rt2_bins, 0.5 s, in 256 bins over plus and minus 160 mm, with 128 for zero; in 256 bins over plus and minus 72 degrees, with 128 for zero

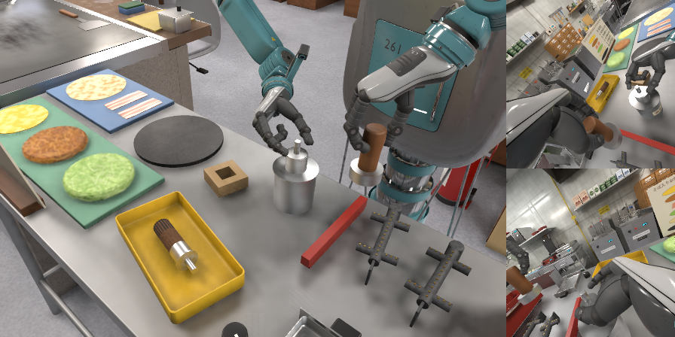R 440 -8 137, 4 94 -34, 100 -5 -2, 26, tips 15 19 124, 15 75 125, 7 44 69. L 441 149 232, 0 0 -100, -91 42 0, 23, tips 15 -26 124, 24 -65 125, 6 -64 125. Base. Camera 864 415 544, -48 -62 -62, -79 61 1

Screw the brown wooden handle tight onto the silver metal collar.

0 128 129 116 125 127 128 179 128 128 128 128 128 128 127 127 132 128 115 129 128 128 141 234 129 124 126 128 131 127 128 130 127 128 128 128
